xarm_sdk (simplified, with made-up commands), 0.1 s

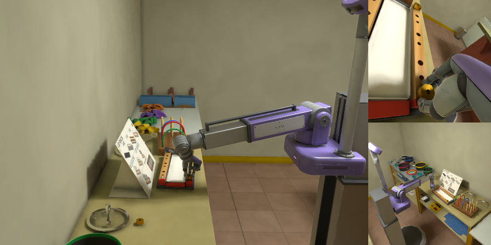R 643 49 904, 1 -1 -100, -56 -83 0, 24, tips 15 26 122, 24 63 123, 7 66 122, -8 28 65, -17 31 57. Base. Camera 712 1623 1659, -2 -96 -29, -100 2 2
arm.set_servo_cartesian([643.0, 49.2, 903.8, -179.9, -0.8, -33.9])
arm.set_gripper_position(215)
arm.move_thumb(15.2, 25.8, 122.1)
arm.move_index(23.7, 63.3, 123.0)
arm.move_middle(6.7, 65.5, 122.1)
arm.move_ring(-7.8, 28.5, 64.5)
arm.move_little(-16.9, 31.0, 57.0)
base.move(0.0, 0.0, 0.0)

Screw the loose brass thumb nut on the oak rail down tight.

arm.set_servo_cartesian([642.8, 49.2, 903.7, -179.8, -0.1, -49.1])
arm.set_gripper_position(79)
arm.move_thumb(16.3, 37.6, 119.1)
arm.move_index(22.5, 58.0, 122.0)
arm.move_middle(6.6, 62.6, 121.1)
arm.move_ring(-8.5, 29.0, 63.8)
arm.move_little(-16.3, 31.1, 57.7)
base.move(-0.1, 0.1, 0.0)
